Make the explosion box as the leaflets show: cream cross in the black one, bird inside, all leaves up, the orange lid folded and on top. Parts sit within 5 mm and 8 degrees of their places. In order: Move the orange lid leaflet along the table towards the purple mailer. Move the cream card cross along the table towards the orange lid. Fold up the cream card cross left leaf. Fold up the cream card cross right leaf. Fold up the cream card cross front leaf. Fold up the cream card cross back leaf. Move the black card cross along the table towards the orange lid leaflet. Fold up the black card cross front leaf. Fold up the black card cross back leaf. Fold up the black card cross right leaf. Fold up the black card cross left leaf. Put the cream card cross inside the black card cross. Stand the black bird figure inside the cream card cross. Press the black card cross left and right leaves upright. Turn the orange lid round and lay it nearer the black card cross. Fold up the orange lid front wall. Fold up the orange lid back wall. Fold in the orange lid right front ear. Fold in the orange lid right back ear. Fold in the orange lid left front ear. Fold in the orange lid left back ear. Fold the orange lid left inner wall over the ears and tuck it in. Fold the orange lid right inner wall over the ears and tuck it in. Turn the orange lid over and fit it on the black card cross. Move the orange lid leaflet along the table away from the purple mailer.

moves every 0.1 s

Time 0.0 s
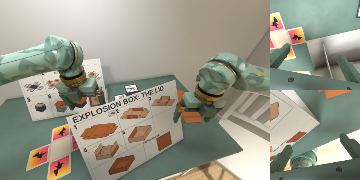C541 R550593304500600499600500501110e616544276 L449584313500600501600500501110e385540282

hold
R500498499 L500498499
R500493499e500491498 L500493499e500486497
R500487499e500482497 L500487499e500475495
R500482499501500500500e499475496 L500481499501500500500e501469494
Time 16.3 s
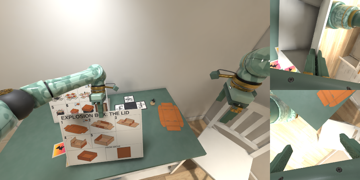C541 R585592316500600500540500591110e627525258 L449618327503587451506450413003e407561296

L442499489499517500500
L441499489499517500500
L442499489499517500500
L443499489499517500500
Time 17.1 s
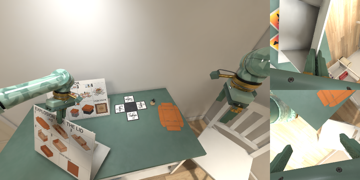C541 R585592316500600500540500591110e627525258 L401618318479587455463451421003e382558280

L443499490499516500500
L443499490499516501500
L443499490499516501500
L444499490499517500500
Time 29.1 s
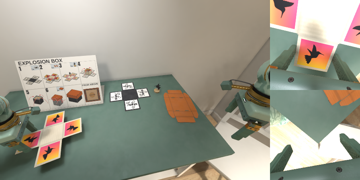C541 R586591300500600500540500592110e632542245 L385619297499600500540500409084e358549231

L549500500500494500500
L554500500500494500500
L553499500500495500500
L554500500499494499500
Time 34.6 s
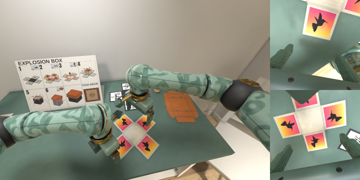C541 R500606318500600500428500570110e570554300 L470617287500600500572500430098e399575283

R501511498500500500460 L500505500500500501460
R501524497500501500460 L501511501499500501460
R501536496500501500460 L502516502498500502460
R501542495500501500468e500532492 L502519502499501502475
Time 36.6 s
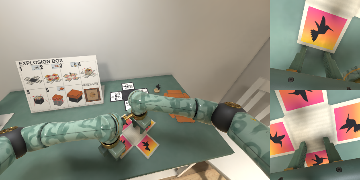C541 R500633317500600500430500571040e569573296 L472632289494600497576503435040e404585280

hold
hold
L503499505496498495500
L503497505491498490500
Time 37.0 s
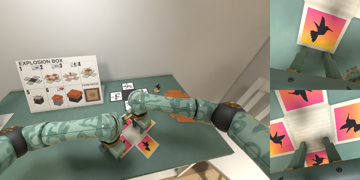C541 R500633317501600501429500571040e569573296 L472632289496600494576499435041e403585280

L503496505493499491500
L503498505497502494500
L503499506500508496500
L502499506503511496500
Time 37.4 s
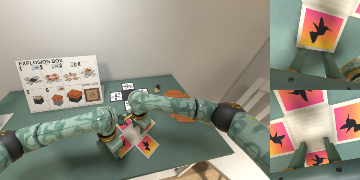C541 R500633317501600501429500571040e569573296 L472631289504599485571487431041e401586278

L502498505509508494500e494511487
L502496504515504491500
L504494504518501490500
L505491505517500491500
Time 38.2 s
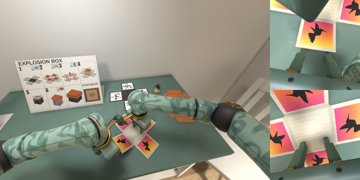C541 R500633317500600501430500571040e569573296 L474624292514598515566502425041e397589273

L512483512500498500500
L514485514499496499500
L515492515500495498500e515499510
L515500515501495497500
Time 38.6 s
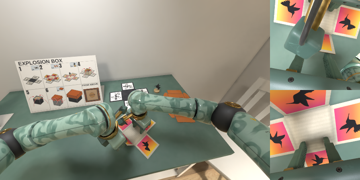C541 R500633317500600500430500571040e569573296 L479618297514598515569501428041e403585279

L516506517503497496500
L518509518505499495500
L518511517508500492500
R499509497498500502500 L516512516510500489500
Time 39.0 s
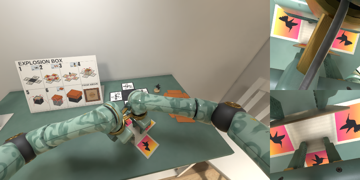C541 R500633316500600500430500571040e569573295 L487621305521595522571500430041e408592277

R499508498494500506500 L513512513512500488500
R500507498489500512500 L510510511512500489500
R500507498486501515500 L508510509505500496500
R501505500487501513500 L506509507497500503500
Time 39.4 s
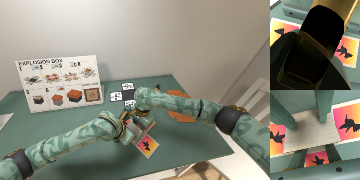C541 R500632317487598488429500571040e573575294 L491626309532589533571501430041e408599269

R506499504494501506500 L504507504494500506500
R513494511503500497500 L502505502494500506500
R520494519509500491500 L501506501492500508500
R523498522511500489500 L501506500490500510500e519493515
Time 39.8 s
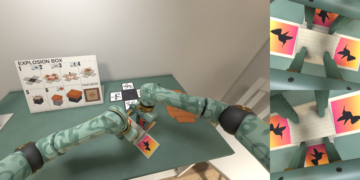C541 R505631320487598487430500571040e575573293 L492629310524594524571500430041e414597274

R524503522510500489500 L501507500490500510500
R520506519509500491500 L501506501491500509500
R512508511
R504509504502500498500 L500502500498500502500
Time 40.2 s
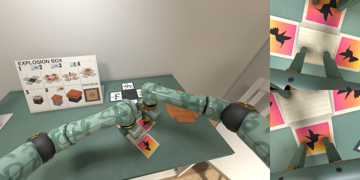C541 R512633328499600499430500571040e576572294 L493630311512598513571500430041e420594280

hold
R501508501
hold
L500501500
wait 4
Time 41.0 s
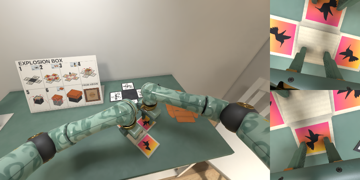C541 R512633329500600499430500571040e576572295 L493631311512599513571501430041e420594280

L500499501
L501486503497500503500
L502471505494501506500
L503461506493501507500
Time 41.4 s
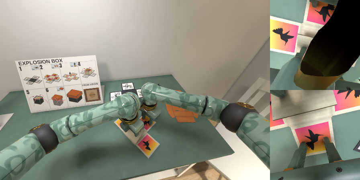C541 R512633329500600499430500571040e576572295 L493623312507600507571501429041e422588285

L503457505492500508500
L503462504494500506500
L503470504497500503500
L500485502
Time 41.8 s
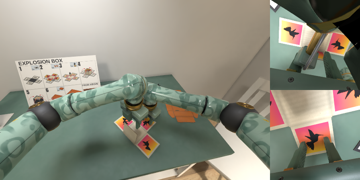C541 R512633329500600499430500571040e576572295 L494608313500600501571501429041e426572295

L498498500e500500500
L497517497499500500500e498516493
L494529494e495525488
L487526488e486522488
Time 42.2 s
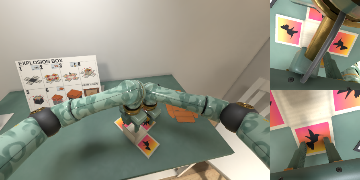C541 R512633329500600499430500571040e576572295 L492616311500600500571500429041e425576293

R501507501 L482516484e481513490
R501504501 L491512491e490510492
R502501502 L502515502
R506496506 L507525506
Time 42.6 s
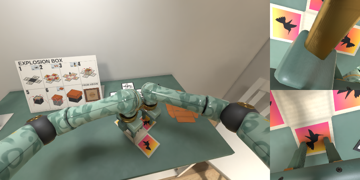C541 R513633329500600499430500571040e576572294 L490622308500600500571500429041e421582289

R511492511501501500500 L505532505
R517492517502501499500 L502526501
R521496520502500498500 L500517500
R515503514 L500510500
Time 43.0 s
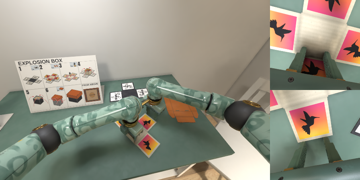C541 R520630336502600502430500571040e578570294 L490632309500600500571500429041e424589285

R506508505501501499500 L500507499e502507495
R502509501503505500500 L500508499e502508495
R501507501504507501500
R499504499503506501500 L500509499
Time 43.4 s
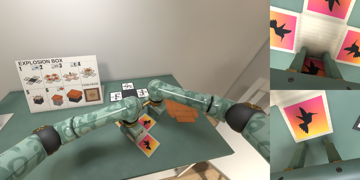C541 R521633337502600505435497576040e579571294 L490632309500600501571501429041e424590284

R496504496
R493504494 L501509500
R491504492 L502509501
hold
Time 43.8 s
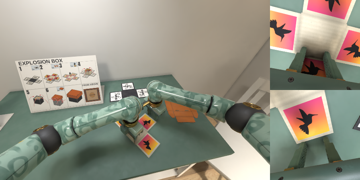C541 R521633336504600507435497576039e579571294 L490632309499600500571501429041e424589285

hold
R494501495493501497500
R495499496488501492500
R495498497490500493500
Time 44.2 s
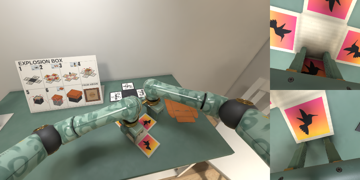C541 R521632336513599498436509576040e574569296 L491632309499600500571500429041e424589285

R494499497493497497500
R494500497495492501500
R493501498496488503500
R495500499494491509500
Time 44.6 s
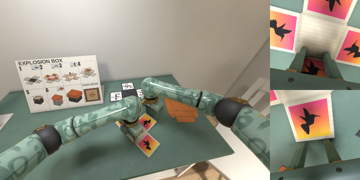C541 R521632337514599495427513567039e571568297 L490632309499600500571501429041e424589285

R495498498491496516500
R494495497490499519500
R494491496492499518500
R493488494496500513500
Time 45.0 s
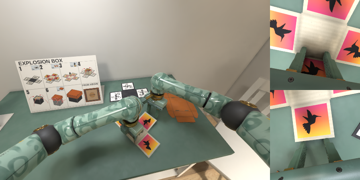C541 R520629336490598484425503566040e576570295 L491632309499600500571501429041e424589285

R491486493500500508500
R490484491501500504500
R488484489
R487484488500501501500
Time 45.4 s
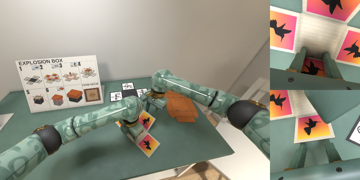C541 R516622332485598486425499567040e580569295 L491632310500600500571500429041e424589285

R486486487499504500500
R486493487498505500500
R485500486497504501500
R483506484496502503500
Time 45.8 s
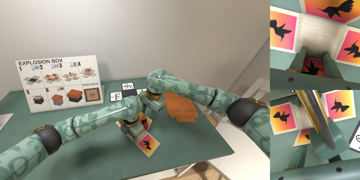C541 R510620326484597484430500571040e580567295 L491632310500600500571500429041e424589285

R482509483494501505500
R483511484492500508500
R485512486490500511500 L501508501501500499500
R487512488488500512500 L500507500506500494500
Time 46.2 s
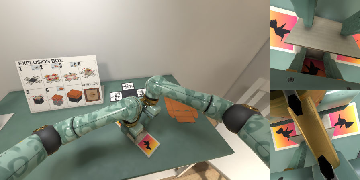C541 R503624319472592473430500571040e578573294 L491632310501600502571501429041e424589284

R489512490489500511500 L500505499511500489500
R491511492496500504500 L499505498513500486500
R493510493504500497500 L498502497513500486500
R496507496507500494500 L494488493508500491500
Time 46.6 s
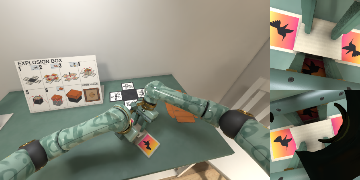C541 R499628315469590470430500571040e576577291 L490631308519596520571501429041e415597275

R498505498507500493500 L490470489502500498500
R499504500508500492500 L491454492495500505500
R499506499510500490500 L494450494489500511500
R499507499510500489500 L492452492486500514500
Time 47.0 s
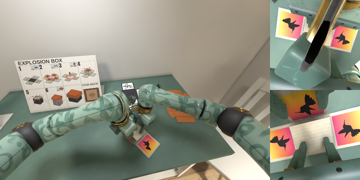C541 R498631315481596482430500571039e574576293 L487612305511599512571501429041e413585284

R499507499508500491500 L486460486486500514500
R499504499505500495500 L478475479490500509500e491461514
L475490476495499505500e482483500
L483499483
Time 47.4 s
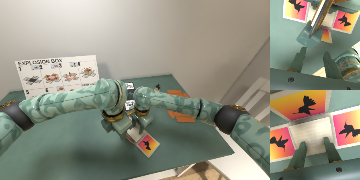C541 R498632315488599488430500571040e572574294 L479604297500600501571501430041e410568292

L493500493
hold
hold
L495499505499508500471
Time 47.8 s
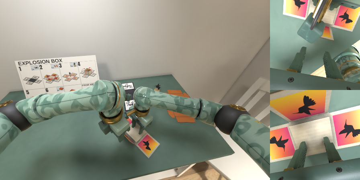C541 R498632315488598488430500571040e572574294 L478604296500600501570501429040e408567291

L490499512499516500500
L486500518500523500500
R500502499 L483501521500527500500
R501498500499500502500 L482500523500529500500
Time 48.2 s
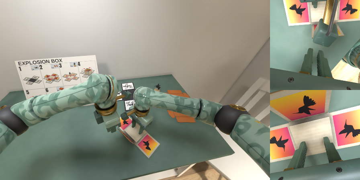C541 R498632315488598488430500571040e572574294 L471604304500600500542500409012e405570289

R503494502498500503500 L482500524500529500500e491502495
R506489504499500501500 L486500524501529500500e494499497
R508486506501500498500 L490500525501530500500e498499500
R509485509504500495500 L496500526500530500500e506500503
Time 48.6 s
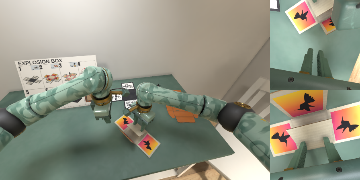C541 R501627317488599488430500571040e574572295 L466604315500600500500500400012e402570287

R512485511506500494500 L502500527500530500500e511500506
R517482516508500492500 L508499528501530500500e517500507
R520480519509500491500 L511500529501530500500e520499508
R519479518506500494500 L512499530501530500500e523499509
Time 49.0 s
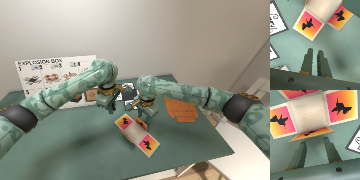C541 R507620323498600498430500571040e575564297 L468604325499600499462499407012e409570291

R516478515 L512500528501529499500e525503508
R515471514 L511500524501525499500e522502506
R516466514500501500500 L510500516501519500500e516498505
R522475512500506500500 L514499499501511500500
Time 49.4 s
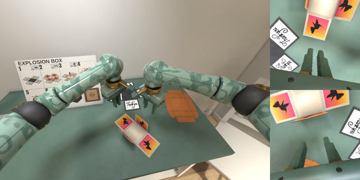C541 R515607330499600500431499572040e579557298 L473604335499600499431499428012e418570293

R529489508500513500500 L519499482
R526499491500523499500 L522499473
R519501473500531500500 L522499471
R515502462500535500500 L522499471
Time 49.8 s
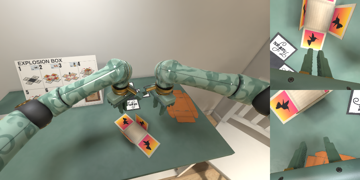C541 R525607325499600501461499592040e589553295 L482604325500600500430500429012e420569294

R513503461499536500500 L521499472
R508506461499536500500 L521501472
R503509461499535500500 L520504474e511504500
R496512460499535500500 L516512479
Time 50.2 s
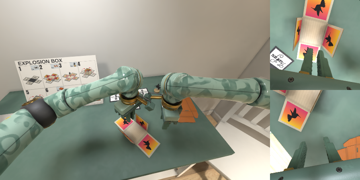C541 R528610309500600501512499599040e597549291 L491606314500600500430500429012e423569295

R491515459499536500500 L511521485
R487517459499536500500e493505504 L505527492
R487516460499535500500 L501527497
R489513465499530501500 L500523499
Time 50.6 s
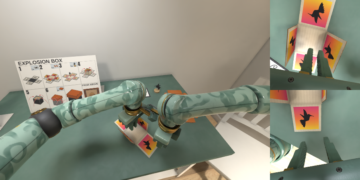C541 R523616292500600500559500581040e595550292 L493617311499600500430499429012e426577292

R491510473500523501500 L500518500
R495506485500513500500 L500510500
R498502494499504500500
hold
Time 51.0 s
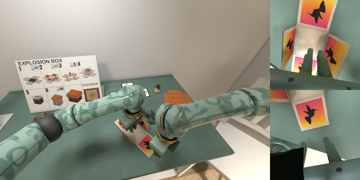C541 R521618287500600500571500570040e592551293 L493620311500600500430500429012e426581290

hold
hold
hold
L500500499500500500540
L500500499500500500540
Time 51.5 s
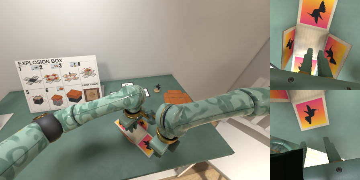C541 R521618287500600500571500570040e592551293 L493620311500600500430500429029e426581290

L500500499500500500540
L500499500500500500540
L500499500500500500536
hold
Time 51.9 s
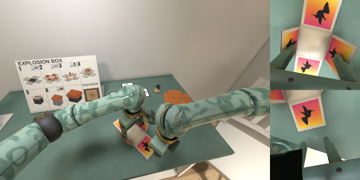C541 R521618287500600500571500570040e592551293 L493620311500600500430500429088e426581290

L501500501
L504500503
L506500505
L507499506e509503500
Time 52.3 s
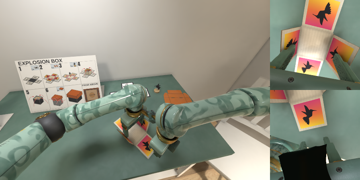C541 R521618287500600500571500570040e592551293 L495620313500600500430499429088e428581290

L505499505
hold
L501499501
hold
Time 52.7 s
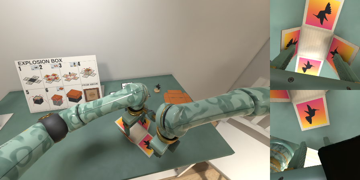C541 R521618287500600500571500570040e592551293 L496620314500600500430499429088e430581290

hold
hold
L499500499501500500460
L499500499500500500460
L500500499500500500460
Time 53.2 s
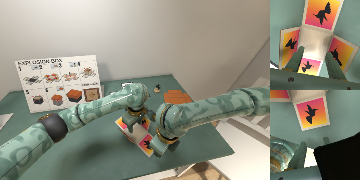C541 R521618287500600500571500570040e592551293 L496620314500600500430500429048e430581290

hold
hold
L500499500
R500501500 L499500501
R501511503499500499500 L492506509
